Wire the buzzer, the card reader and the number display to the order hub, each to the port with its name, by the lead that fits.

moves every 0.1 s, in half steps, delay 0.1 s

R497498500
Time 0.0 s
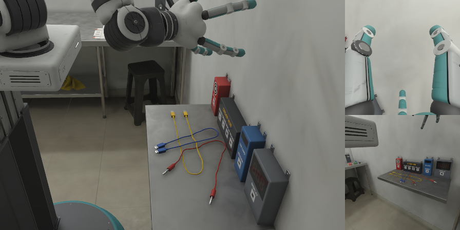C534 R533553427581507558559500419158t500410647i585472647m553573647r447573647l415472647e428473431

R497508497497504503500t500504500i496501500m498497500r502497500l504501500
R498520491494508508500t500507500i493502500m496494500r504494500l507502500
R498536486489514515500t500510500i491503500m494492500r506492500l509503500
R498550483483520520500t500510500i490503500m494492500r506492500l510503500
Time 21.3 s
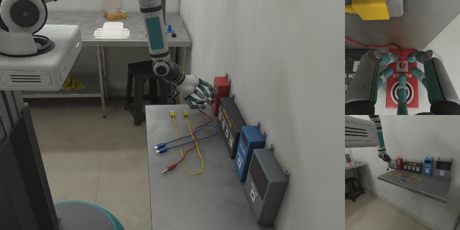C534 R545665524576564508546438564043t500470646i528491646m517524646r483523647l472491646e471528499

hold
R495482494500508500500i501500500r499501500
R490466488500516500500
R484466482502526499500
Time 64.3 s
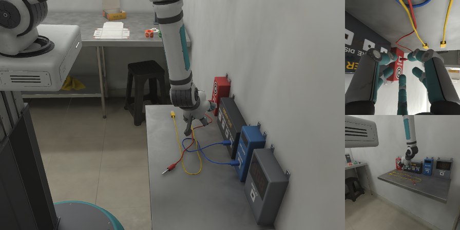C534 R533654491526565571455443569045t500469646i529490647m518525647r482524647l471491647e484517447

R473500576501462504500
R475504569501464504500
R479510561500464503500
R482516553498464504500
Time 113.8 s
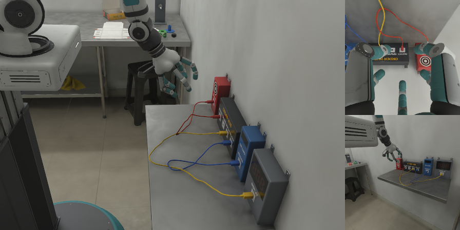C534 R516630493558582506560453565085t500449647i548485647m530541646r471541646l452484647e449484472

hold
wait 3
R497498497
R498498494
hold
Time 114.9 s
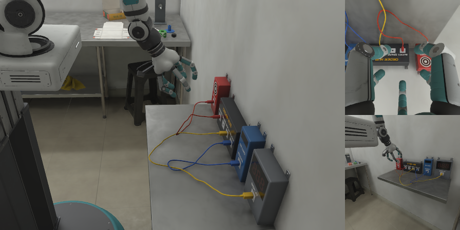C534 R516630492557582506560453565085t500449647i548484647m530541646r471541646l452484647e449484472

hold
hold
hold
hold
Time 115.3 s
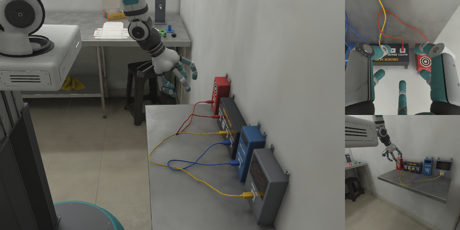C534 R516630492557582506560453565085t500449647i548484647m530541646r471541646l452484647e449484472

done
